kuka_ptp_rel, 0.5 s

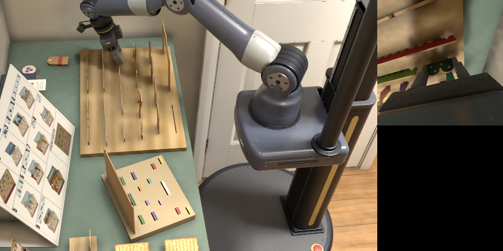R joints 33 71 39 -10 85 150, 526 -350 39, -31 0 -95, -1 -100 0, 59. Torso joints 498. Base. Camera 561 1105 1283, -14 -66 -74, -99 14 6

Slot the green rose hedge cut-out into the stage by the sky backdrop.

PTP_REL {A1 -3.10, A2 -8.02, A3 6.94, A4 1.41, A5 0.66, A6 -2.92}
GRIP(49.6)
